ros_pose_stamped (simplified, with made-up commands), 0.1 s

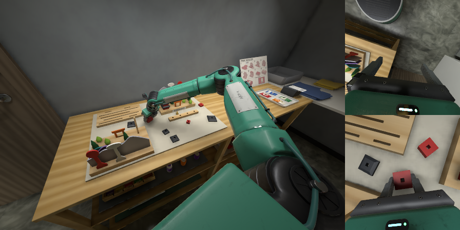R 725 -255 39, 41 12 -90, 29 -96 0, 47. L 432 364 255, 0 0 -100, 0 100 0, 110. Base. Head -34 39. Camera 126 -48 567, 64 -44 -63, -57 -82 0
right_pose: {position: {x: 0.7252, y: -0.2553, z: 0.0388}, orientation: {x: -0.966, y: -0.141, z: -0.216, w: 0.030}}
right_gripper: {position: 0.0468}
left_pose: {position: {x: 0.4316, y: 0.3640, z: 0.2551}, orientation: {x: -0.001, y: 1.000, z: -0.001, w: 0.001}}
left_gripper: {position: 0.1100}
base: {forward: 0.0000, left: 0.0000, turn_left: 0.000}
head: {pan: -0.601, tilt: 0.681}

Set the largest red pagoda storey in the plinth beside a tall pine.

right_pose: {position: {x: 0.7200, y: -0.2486, z: 0.0749}, orientation: {x: -0.961, y: -0.170, z: -0.215, w: 0.037}}
right_gripper: {position: 0.0345}
left_pose: {position: {x: 0.4313, y: 0.3642, z: 0.2552}, orientation: {x: -0.001, y: 1.000, z: -0.001, w: 0.001}}
base: {forward: -0.0001, left: 0.0001, turn_left: 0.000}
